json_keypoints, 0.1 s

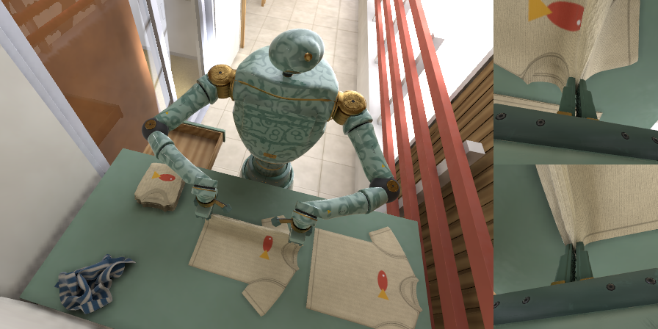R 488 -173 854, 1 0 -100, 100 0 1, 4. L 491 161 864, 0 0 -100, -100 0 0, 4. Base. Camera 877 32 1811, -57 -10 -82, -25 97 5
{"right": {"points": [486.9, -172.9, 974.2, 476.4, -172.6, 854.1, 500.3, -172.6, 854.4]}, "left": {"points": [491.0, 160.6, 983.9, 479.1, 160.8, 863.9, 503.1, 160.7, 864.0]}, "base": [0.0, 0.0, 0.000]}

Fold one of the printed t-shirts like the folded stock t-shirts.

{"right": {"points": [500.2, -172.8, 998.7, 490.8, -172.6, 878.6, 512.3, -172.6, 878.8]}, "left": {"points": [506.5, 160.7, 1015.4, 495.7, 161.0, 895.4, 517.4, 161.0, 895.4]}, "base": [-0.1, 0.0, 0.000]}
